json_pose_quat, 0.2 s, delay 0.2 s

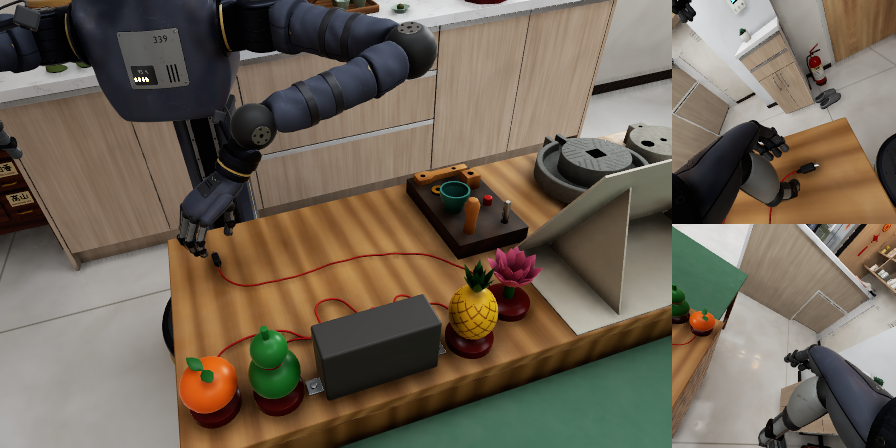R 558 -88 298, 0 0 -100, 100 0 0, 96, tips 15 -12 123, 21 106 124, 4 106 125, -13 107 122, -28 104 102. L 441 134 73, -7 -4 -100, -55 84 0, 42, tips 15 -18 124, 21 -76 125, 4 -75 125, -12 -76 122, -28 -78 109. Base. Camera 1112 387 629, -78 -4 -63, 1 100 -7
{"right": {"position": [0.558, -0.088, 0.298], "rotation": [0.000, 0.707, 0.707, 0.000], "gripper": 0.096, "thumb": [0.015, -0.012, 0.123], "index": [0.021, 0.106, 0.124], "middle": [0.004, 0.106, 0.125], "ring": [-0.013, 0.107, 0.122], "little": [-0.028, 0.104, 0.102]}, "left": {"position": [0.441, 0.134, 0.073], "rotation": [0.041, 0.286, -0.957, 0.010], "gripper": 0.042, "thumb": [0.015, -0.018, 0.124], "index": [0.021, -0.076, 0.125], "middle": [0.004, -0.075, 0.125], "ring": [-0.012, -0.076, 0.122], "little": [-0.028, -0.078, 0.109]}, "base": [0.000, 0.000, 0.000]}

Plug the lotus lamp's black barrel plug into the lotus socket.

{"left": {"position": [0.438, 0.129, 0.071], "rotation": [0.042, 0.214, -0.976, 0.012], "ring": [-0.013, -0.077, 0.121]}}
